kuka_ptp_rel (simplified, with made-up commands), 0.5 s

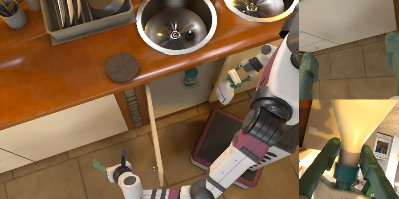R joints -41 0 111 68 -61 -94, 193 -122 815, 51 69 -51, -80 60 0, 28. L joints 10 52 53 -80 50 -96, 505 463 968, 70 -29 -66, -60 -73 -32, 100. Torso joints 869. Camera 235 545 2185, 18 -29 -94, -90 -44 -4

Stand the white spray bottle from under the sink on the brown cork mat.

R: PTP_REL {A1 1.76, A2 -0.75, A3 25.33, A4 -3.37, A5 -31.26, A6 16.07}
R: GRIP(0.0)
L: PTP_REL {A1 0.19, A2 -0.09, A3 -0.05, A4 -0.32, A5 0.02, A6 0.19}
